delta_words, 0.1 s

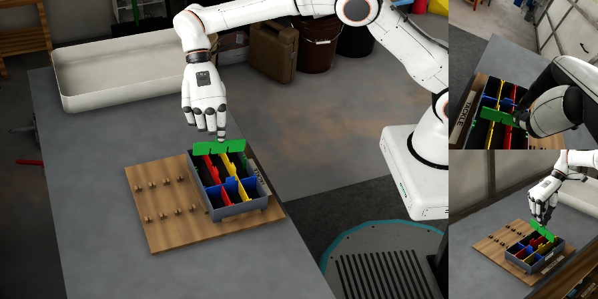R -11 1011 1163, 13 99 -9, 10 -10 -99, 0, tips 21 57 176, 23 74 178, 9 64 89, -15 61 80, -32 60 72. Base. Camera 1175, 0 68 74, 100 0 0

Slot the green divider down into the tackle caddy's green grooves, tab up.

R right 5 down 17 away 2 ccw 4 tipright 1t504530488i506471486m500500500r500500500l501500500 B500500500
